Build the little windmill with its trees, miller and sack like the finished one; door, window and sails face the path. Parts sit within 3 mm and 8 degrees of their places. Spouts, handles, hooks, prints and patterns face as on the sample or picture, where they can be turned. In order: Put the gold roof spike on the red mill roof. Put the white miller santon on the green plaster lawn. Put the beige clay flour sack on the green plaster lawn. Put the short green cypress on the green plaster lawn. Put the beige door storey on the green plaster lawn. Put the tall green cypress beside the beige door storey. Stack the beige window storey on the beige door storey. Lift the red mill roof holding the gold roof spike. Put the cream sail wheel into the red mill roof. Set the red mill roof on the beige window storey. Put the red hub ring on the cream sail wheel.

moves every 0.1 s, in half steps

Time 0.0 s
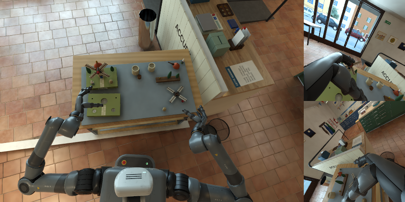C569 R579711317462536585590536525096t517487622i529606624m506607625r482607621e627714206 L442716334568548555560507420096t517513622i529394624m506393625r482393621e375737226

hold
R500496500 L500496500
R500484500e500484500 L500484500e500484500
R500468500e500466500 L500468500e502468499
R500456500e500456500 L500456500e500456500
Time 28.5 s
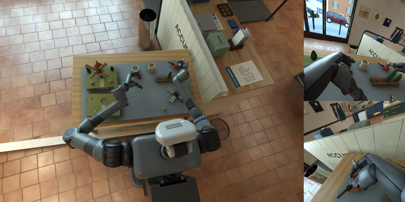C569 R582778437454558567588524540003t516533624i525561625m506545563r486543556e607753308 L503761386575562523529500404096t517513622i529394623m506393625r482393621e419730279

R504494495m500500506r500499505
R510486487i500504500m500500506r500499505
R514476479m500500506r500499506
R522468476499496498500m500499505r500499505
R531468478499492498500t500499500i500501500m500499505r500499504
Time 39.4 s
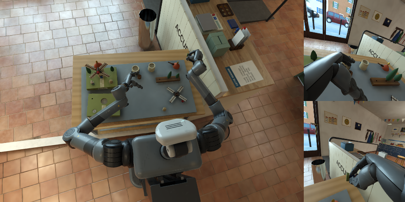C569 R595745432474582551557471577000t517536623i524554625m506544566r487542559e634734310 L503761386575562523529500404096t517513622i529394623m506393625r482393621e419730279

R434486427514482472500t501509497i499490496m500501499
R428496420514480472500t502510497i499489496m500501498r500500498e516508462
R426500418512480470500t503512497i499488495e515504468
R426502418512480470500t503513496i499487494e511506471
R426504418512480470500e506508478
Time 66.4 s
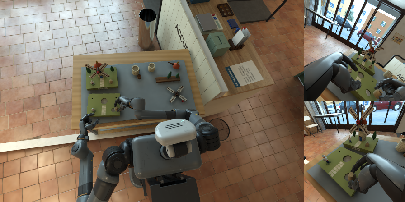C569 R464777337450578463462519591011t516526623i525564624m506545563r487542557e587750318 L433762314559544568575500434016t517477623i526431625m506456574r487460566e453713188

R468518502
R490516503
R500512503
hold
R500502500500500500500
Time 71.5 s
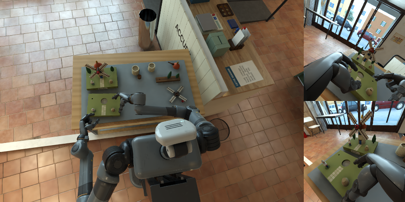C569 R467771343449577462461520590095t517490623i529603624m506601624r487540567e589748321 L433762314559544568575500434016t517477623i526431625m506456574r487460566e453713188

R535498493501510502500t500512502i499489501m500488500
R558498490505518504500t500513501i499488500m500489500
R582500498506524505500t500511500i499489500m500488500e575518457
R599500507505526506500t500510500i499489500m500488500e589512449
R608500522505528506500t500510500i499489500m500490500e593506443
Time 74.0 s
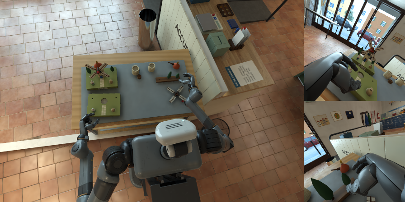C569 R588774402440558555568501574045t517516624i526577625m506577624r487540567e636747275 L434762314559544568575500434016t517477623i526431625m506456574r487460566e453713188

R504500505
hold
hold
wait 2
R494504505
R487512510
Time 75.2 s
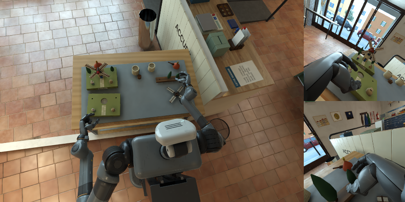C569 R581781408440558556568500573044t517516624i526577625m506577624r487540567e627753280 L433762314559544568575500434016t517477623i526431625m506456574r487460566e453713188

R494506505t500505500
Rt500505500i500495500m500495500
Rt500505500i500495500m500495500
Rt500504500i500495500m500495500
R500500500t500505500i500495500m500495500
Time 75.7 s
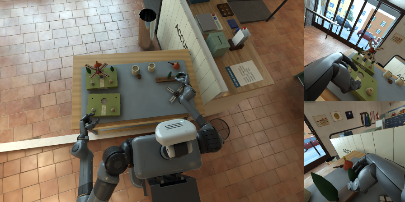C569 R580782409440557556568500573029t517523624i526569625m506569624r487540567e626754281 L434762314559544568575500434016t517477623i526431625m506456574r487460566e453713188

Rt500505500i500495500m500495500
Rt500505500i500495500m500495500
Rt500501500i500499500m500499500
R500498500t500507498i500498499m500498499r500500499
R500494500t501513496i500495498m500495497r500500497
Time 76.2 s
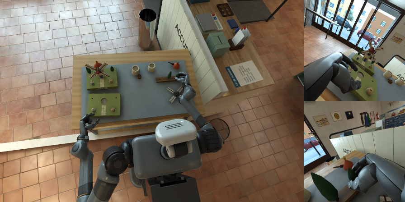C569 R580781409440557556568500573024t517525624i525566625m506566625r487540567e626754281 L434762314559544568575500434016t517477623i526431625m506456574r487460566e453713188

R500486500t501517495i499493498m500493497e514490505
R500476500r500500497
R500468500i499492498m500492497r500500497
R500472500r500500497
R500480500t502515496r500500497
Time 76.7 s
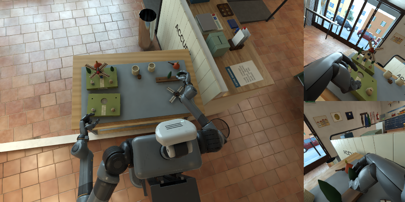C569 R580775409440557556568500573021t517527623i525565624m506566624r487540562e629751282 L434762314559544568575500434016t517477623i526431625m506456574r487460566e453713188

hold
Rr500500497
hold
hold
Rr500501498
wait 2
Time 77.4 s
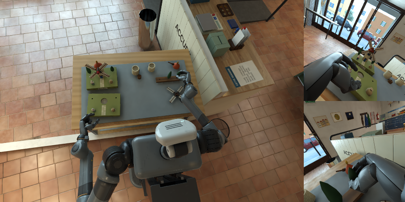C569 R580774409440557556568500573021t517527623i525565624m506566624r487541557e630751282 L434762314559544568575500434016t517477623i526431625m506456574r487460566e453713188

R495494491500496500500r500501499
R491488479500492500500
R485476458500488500500
R477464437500482500500e544466469
R463458423500476500500
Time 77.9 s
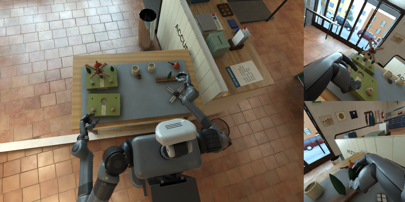C569 R577769400436557551562500579021t517527623i525565624m506566624r487542557e636747277 L434762314559544568575500434016t517477623i526431625m506456574r487460566e453713188

R446458418499472498500
R428468427499470498500
R411480437500470500500e514484505
R397490448500472500500e499500521
R389496455500474500500e485514532
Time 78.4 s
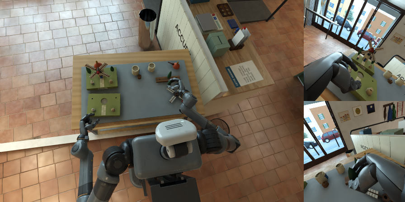C569 R555762380425558532539499592021t517527623i525565624m506566624r487542557e642741275 L434762314559544568575500434016t517477623i526431625m506456574r487460566e453713188

R386500457500474500500
R387500456500472500500
R386498454499472498500
R386498457499474498500e460522553
R386500457500474500500e454522556
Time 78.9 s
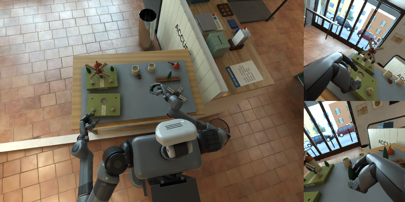C569 R523762367420559512515499599021t517527623i525565624m506566624r487542557e632748287 L434762314559544568575500434016t517477623i526431625m506456574r487460566e453713188

R386500457500472500500e449522555
R386500457499472498500e442520555
R386500457500474500500e436516555
R387502461500474500500
R386504470499472498500
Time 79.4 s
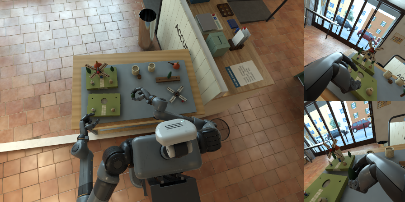C569 R491762354420560492489499599021t517527623i525565624m506566624r487542557e615754302 L434762314559544568575500434016t517477623i526431625m506456574r487460566e453713188

R393510492499472498500
R401518516500472500500e431478574
R413528535498474501500e439468575
R433536544498478501500
R457536539500486500500
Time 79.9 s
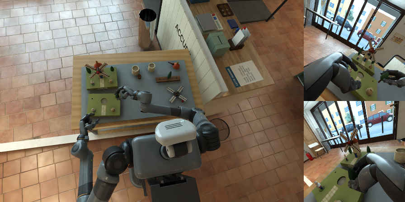C569 R466768357425560472464500593021t517527623i525565624m506566624r487542557e596748320 L433762314559544568575500434016t517477623i526431625m506456574r487460566e453713188

R477530526500492500500
R491522512
R500512503
R501504502
hold
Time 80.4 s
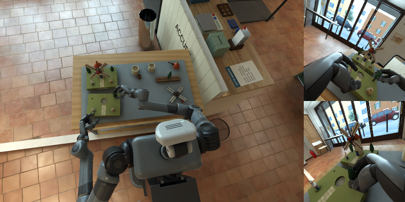C569 R462773360426560469461500592021t517527623i525565624m506566624r487542557e593746322 L434762314559544568575500434016t517477623i526431625m506456574r487460566e453713188

hold
hold
hold
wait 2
R501502502
hold
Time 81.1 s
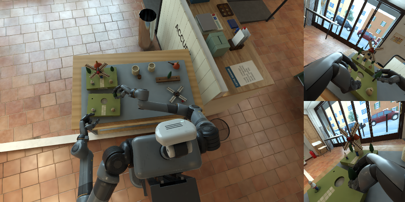C569 R463773361426560469461500592021t517527623i525565624m506566624r487542557e593747322 L434762314559544568575500434016t517477623i526431625m506456574r487460566e453713188

R501506502
R501508502
R500510500
R500512500
R502516499
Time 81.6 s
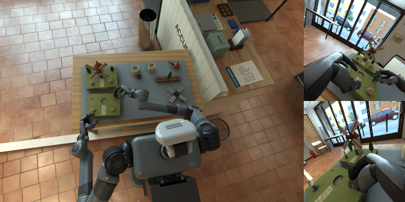C569 R463776361426560469461500592021t517527623i525565624m506566624r487542557e592747322 L434762314559544568575500434016t517477623i526431625m506456574r487460566e453713188

R502518499
R500516500502500499500
R500510500
R499504498
hold
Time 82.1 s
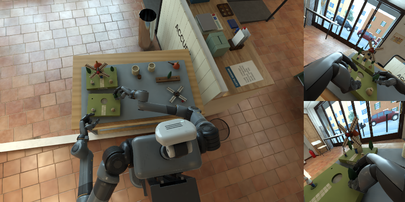C569 R463779361427561470461499592021t517527623i525565624m506566624r487542557e592748320 L434762314559544568575500434016t517477623i526431625m506456574r487460566e453713188

R500502500
hold
hold
Lt500501500i500498500m500500501
Lt500508502i501489502m500499512
Lt500521502i502479502m500489532
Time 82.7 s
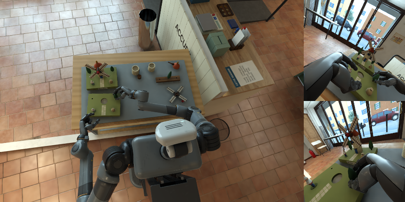C569 R463779361427561470461499592021t517527623i525565624m506566624r487542557e592748320 L434762314559544568575500434024t517481625i526425626m506457581r487460566e453713188

Lt500531499i503469499m500461546
Lt500528497i503473497m500440537
Lm500454518
Lm500470503
Lm500488499
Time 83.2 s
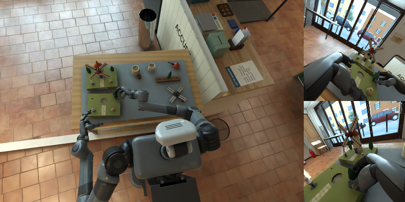C569 R463779361427561470461499592021t517527623i525565624m506566624r487542557e592748320 L434762314559544568575500434096t517512622i529396624m506397625r487460566e453713188

hold
hold
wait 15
R500500500t500510498i500495499m500495499
Rt500502500i500499500m500499500
Rt500499500i500501500m500501500
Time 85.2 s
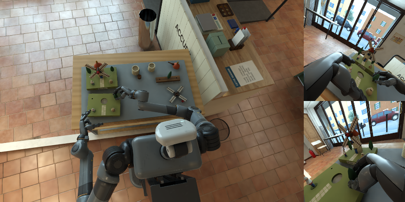C569 R463779361427561470461499592023t517526624i525565625m506566624r487542557e592748320 L434762314559544568575500434096t517512622i529396624m506393624r487460566e453713188

R500500500t500499500i500501500m500501500 L501500502t500492502i500502501m500503500
Rt500498500i500502500m500502500 L506498508500498500500t500489502i499508501m500509501
R500498500t500498500i500503500m500503500 L513494520498496501500i499511500m500513500
R502496503t500493500i501508500m500507500r500499502 L527490542498492501500i500504500m500511500
R506492505i501508500m500507500r500499505 L543488563496490501500t500497500i500503500m500504500
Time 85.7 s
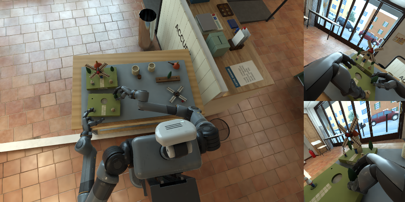C569 R463779361427561470461499592033t517522624i526571625m506572624r487542557e592748321 L438761321556545570578500438080t517501624i528404625m506406625r487460566e451715189

R515484506r500498508 L555488581496486501500t500499500i500501500
R527474509 L564490595495484504500t500498500i500504500m500501500
R544468514500502500500r500500505 L566494601495484504500t500500499i500501500e430564590
R559464517r500500503e560476512 L566498601495484504500t500499500
R578468516500506500500e574476501 L563500601495486504500t500493501i500503501m500504500r500500498
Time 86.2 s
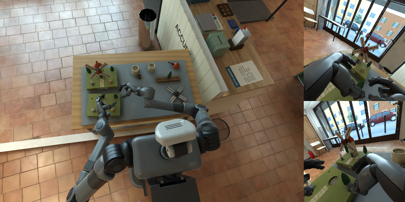C569 R474771365426561471463499593040t517518624i526575625m506575625r487540566e602744323 L455759348545548575586499449076t517500624i528407625m506407625r487460566e435731210

R594474513500510500500e585480485 L563500601495486504500t500499500i500501500m500501500r500500501
R610482511500512500500 L567498603495484504500r500500501
R614486510500514500500 L567498603494484502500
R617488511499514498500 L567498603496486501500m500499500
R617490508499514498500 L567498603497486502500
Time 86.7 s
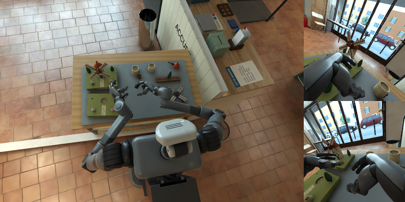C569 R505766368423561481476499597040t517518624i526576625m506575625r487540567e626739314 L473759377533552579592499462074t517499624i528408625m506408625r487459567e440754248

R616490509500514500500e585458447 L564500602495486504500e564534635
R616490509500514500500e579450449 L562506599497486502500e564516625
R616490509499516498500e573444444 L558524591497484502500e568506607
R613490509499514498500 L552544581497484502500e569498589
R599492507500512500500 L541556562497486502500e559494566
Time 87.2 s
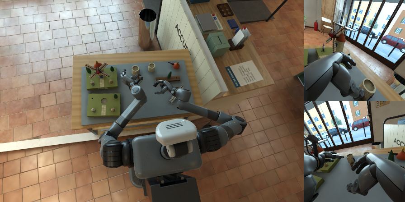C569 R537763371422562492489500599040t517518624i526576625m506575625r487540567e647725299 L489766402520556580597500475074t517499624i528408625m506408625r487459567e458758280

R581492506500510500500 L528560546496486501500e547494547
R554494504500508500500 L515546529497490500500
R530498502 L505526514500496500500
R511500501 L501512504
hold
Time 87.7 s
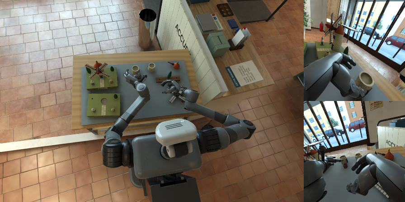C569 R547762372422562496494500600040t517518624i526576625m506575625r487540567e654717292 L493775408515557580598501481074t517499624i528408625m506408625r487459567e466757287

R500500500
hold
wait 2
L501504504
L504508512
L508514524
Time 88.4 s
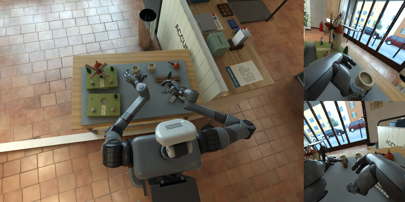C569 R547762372422562496494500600040t517518624i526576625m506575625r487540567e654717292 L493776409515557580598500481074t517499624i528408625m506408625r487459567e467757288

L512518531
L511520534
L509518528
L506514521
L504510515t500497500i500501500m500503500
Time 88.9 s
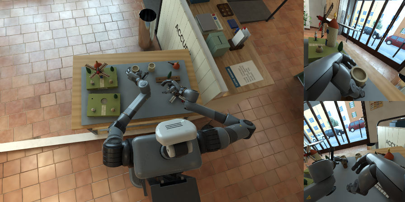C569 R548762372422562496494500600040t517518624i526576625m506575625r487540567e654717292 L496781417515557580598501481074t517499624i528408625m506408625r487459567e471754295

L503506510t500495500i500504500m500505500
L501502507t500495500m500505500
Lt500495500i500504500m500505500
L499502498499500498500t499500500i500504500m500505500
Lt500501500i500504500m500505500
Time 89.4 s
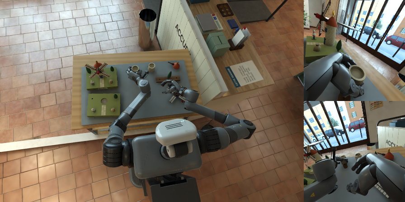C569 R548762372422562496494500600040t517518624i526576625m506575625r487540567e654717292 L496782418516558580598500481064t517494624i527413625m506415625r487459567e472753296

Lt500501500i500504500m500505500
Li500504500m500505500
Li500504500m500502500
Li500504500m500499500
L500498500i500505500
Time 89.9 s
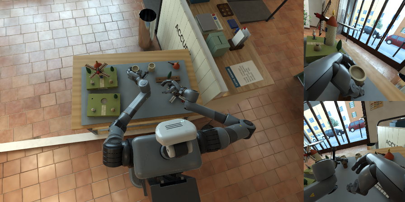C569 R547762372422562495494500600040t517518624i526576625m506575625r487540567e654717292 L496782418516558580598500481060t517496624i527419625m506418625r487459567e472753296

L500494500i500505500
L500488500t500498500i500501500m500501500
L500478500t500491500i500502499m500504499r500500499
L500472500t501486500i500505499m500507499r500500497
L500476500t501484499i499507499m500508498
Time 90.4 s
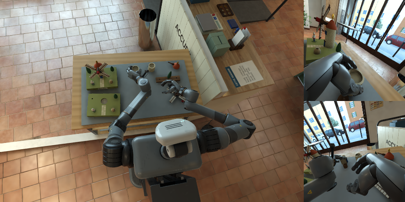C569 R547762372422562495494500600040t517518624i526576625m506575625r487540567e654717292 L496777418516558580598500481050t517489624i526423624m506421624r487459565e472753296

L500484500m500506499r500500497
Lt501486498i499508499m500511498r500500497
Li499507499m500513498r500500497
Lt500486498m500514497r500500497
L502496499r500500497
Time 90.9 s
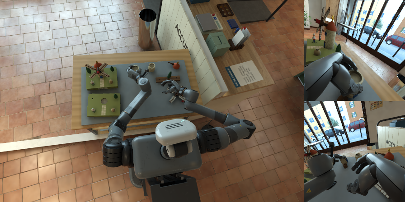C569 R547762372422562495494500600040t517518624i526576625m506575625r487540567e654717292 L496776418516558580598500481045t517487623i526429624m506422625r487459561e472753296

hold
Lt501484498r500499497
hold
hold
L499502498r500499499
L499506498t501488499i500503499m500509498
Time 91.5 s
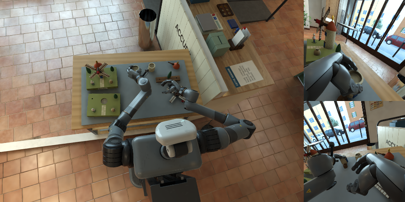C569 R547762372422562495494500600040t517518624i526576625m506575625r487540567e654717292 L496776418516558580598500481045t516487623i526429624m506422625r487458557e472753296

L499506498t500496500i500501500m500503500
L500504500t500501500i500499500m500499500r500501501
Lt500501500i500498500m500499500
Lt500502500i500497500m500498500
Lt500502500i500497500m500498500
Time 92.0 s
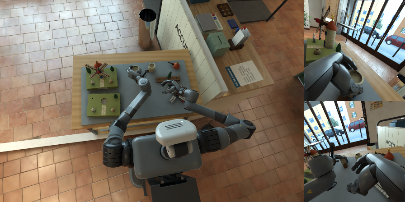C569 R548762372422562496494500600040t517518624i526576625m506575625r487540567e654717292 L496777418516558580598500480050t516490623i526427624m506419625r487459558e472753296

Lt500505500i501492501m500495500r500500501
L499500498t500510500i502481501m500490500r500501505
Lt501511500i502477500m500489500r500501506
Lt501509500i501487500r500501506
Lt501502500i500497500m500497500r500500504
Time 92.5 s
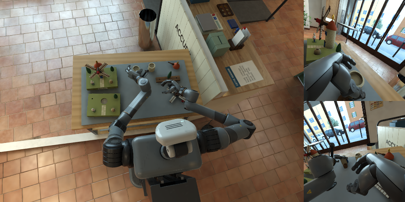C569 R547762372422562495494500600040t517518624i526576625m506575625r487540567e654717292 L496777418516558580598500481079t517502624i528405625m506408625r487460564e472753296

Lt500498500i500502500r500500503
hold
L500498500
L500496497e490498500
L497492487
L495486481
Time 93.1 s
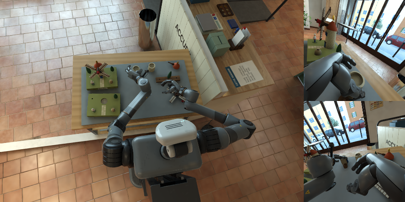C569 R548762372422562495494500600040t517518624i526576625m506575625r487540567e654717292 L496776417516558580598500481076t517500624i528407625m506408625r487460567e470753296

L497486480
L498490484
L498496491
hold
hold
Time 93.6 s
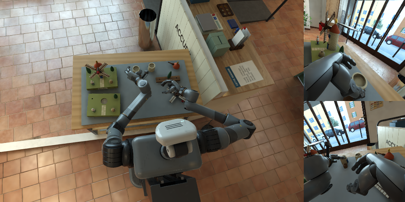C569 R547762372422562495494500600040t517518624i526576625m506575625r487540567e654717292 L495774414516558580598500481076t517500624i528407625m506408625r487460567e469755293

hold
hold
L500500497503502500500
L499502493504502499500
L499506486506504498500
L498508478509506498500
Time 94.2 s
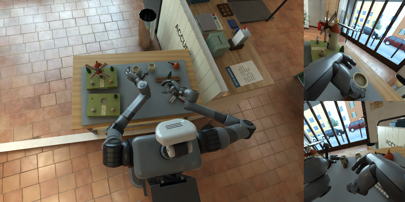C569 R548762372422562495494500600040t517518624i526576625m506575625r487540567e654717292 L495774412518555581598500479076t517500624i528407625m506408625r487460567e468756291

L498508474512506499500
L499508476510504497500
L499506483506504498500
L500502490504502499500
hold
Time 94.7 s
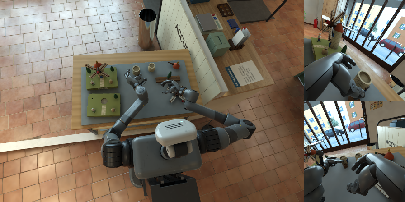C569 R547762372422562495494500600040t517518624i526576625m506575625r487540567e654717292 L495776407522549585597500475076t517500624i528407625m506408625r487460567e464758284

hold
hold
hold
hold
L501504507
L503510518
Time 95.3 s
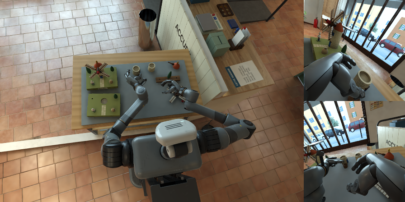C569 R547762372422562496494500600040t517518624i526576625m506575625r487540567e654717292 L495776408522548585597500475076t517500624i528407625m506408625r487460567e464758285

L506516531
L508522539
L508520537500502500500
L506516528t500497500i500503500m500503500
L503510518t500495500i500505500m500505500
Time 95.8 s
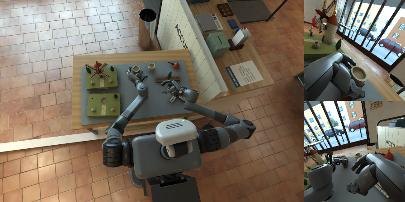C569 R548762372422562496494500600040t517518624i526576625m506575625r487540567e654717292 L497781417522548585597500474073t517498624i528409625m506409625r487460567e468755292

L502504509t500495500i500505500
Lt500495500i500505500m500505500
Lt500499500i500505500m500505500
Li500505500m500505500
Lt500501500i500505500m500505500
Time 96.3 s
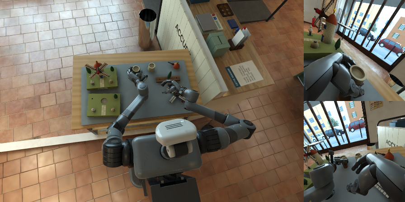C569 R547762372422562496494500600040t517518624i526576625m506575625r487540567e654717292 L498782418522548585597500474061t517495623i527417625m506417625r487460567e469755293

Li500505500m500505500
Li500505500m500505500
Li500505500m500500499
Lt500498500i500501500m500501499
L500494500t500491500i500502500m500503499r500500499
L500488500t501484500i500504499m500507499r500500497
L500478500t501482500i499507499m500508499e492496503
